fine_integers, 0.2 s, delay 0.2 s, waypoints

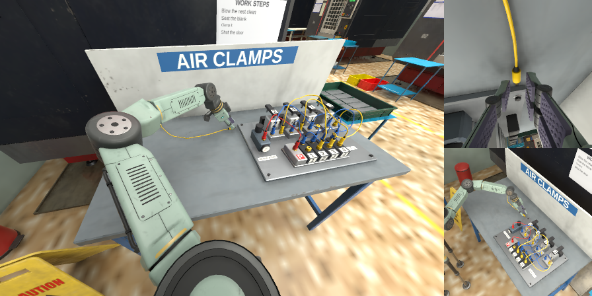R 883 -96 40, 29 -48 -83, 96 18 22, 24. Base. Head -4 44. Camera 238 -6 491, 72 -5 -69, -7 -100 0
88333,-9624,3976,16975,19271,-2384,2361,0,0,0,-689,7664

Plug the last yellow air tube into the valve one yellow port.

88455,-9836,2408,16925,19237,-2394,0,19,-39,-1,-692,7657
